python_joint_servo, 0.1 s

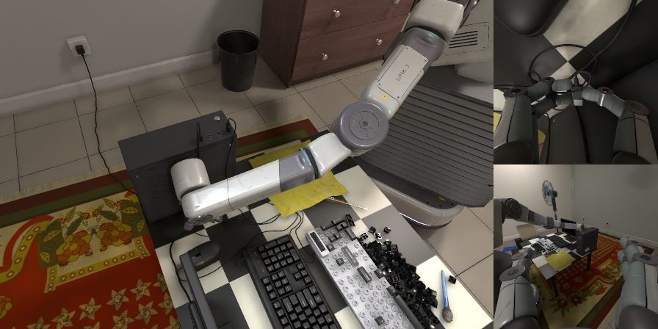R joints 74 20 -15 102 117 -86 45, 651 -38 489, -28 96 -7, 96 28 3, 126, tips 0 -75 146, 12 74 147, -12 74 147. L joints 31 61 11 39 -108 81 -35, 476 767 30, 5 -16 -99, 96 28 0, 11, tips 0 17 129, 12 -13 130, -12 -10 131. Torso joints 6. Camera 170 1085 839, 29 -53 -80, -84 -54 5
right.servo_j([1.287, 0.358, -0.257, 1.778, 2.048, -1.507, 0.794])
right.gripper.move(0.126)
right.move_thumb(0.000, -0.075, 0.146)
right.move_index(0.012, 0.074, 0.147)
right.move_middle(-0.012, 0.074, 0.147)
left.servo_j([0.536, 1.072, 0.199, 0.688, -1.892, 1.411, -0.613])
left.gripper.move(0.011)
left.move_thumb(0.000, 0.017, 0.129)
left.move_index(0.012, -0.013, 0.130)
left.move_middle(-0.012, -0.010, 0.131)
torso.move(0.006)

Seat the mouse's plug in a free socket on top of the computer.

right.servo_j([1.285, 0.357, -0.257, 1.777, 2.048, -1.508, 0.792])
left.servo_j([0.500, 1.079, 0.250, 0.731, -1.901, 1.441, -0.593])
left.gripper.move(0.000)
left.move_thumb(0.000, 0.010, 0.126)
left.move_index(0.012, -0.007, 0.127)
left.move_middle(-0.012, -0.003, 0.128)
